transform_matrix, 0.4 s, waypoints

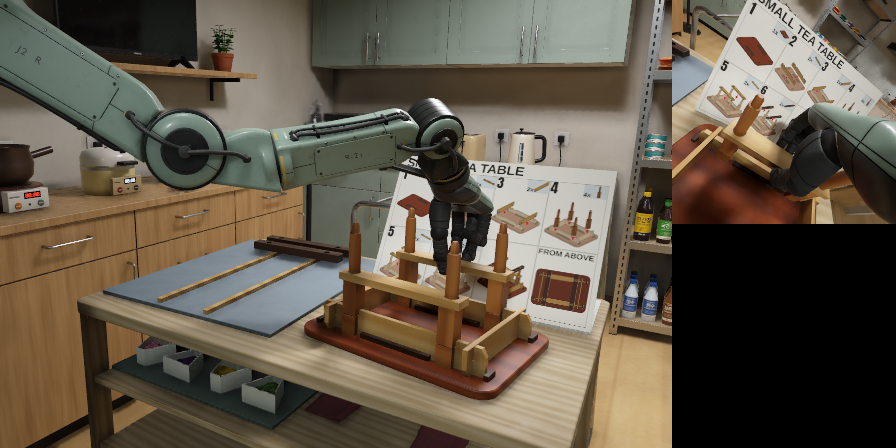R 597 -570 116, 2 1 -100, 95 -30 2, 31, tips 20 30 148, 30 81 150, 8 81 150, -14 51 67. Base. Camera -320 -729 381, 90 37 -22, 38 -92 2
matrix: 0.305 0.952 0.023 0.597 0.952 -0.305 0.007 -0.570 0.014 0.020 -1.000 0.116; gripper: 0.031; thumb: 0.020 0.030 0.148; index: 0.030 0.081 0.150; middle: 0.008 0.081 0.150; ring: -0.014 0.051 0.067
base: 0.000 0.000 0.000

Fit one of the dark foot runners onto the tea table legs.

matrix: 0.305 0.952 0.024 0.598 0.952 -0.305 0.008 -0.570 0.015 0.020 -1.000 0.116; gripper: 0.042; thumb: 0.020 0.025 0.148; index: 0.030 0.086 0.150; middle: 0.008 0.087 0.150; ring: -0.013 0.048 0.076
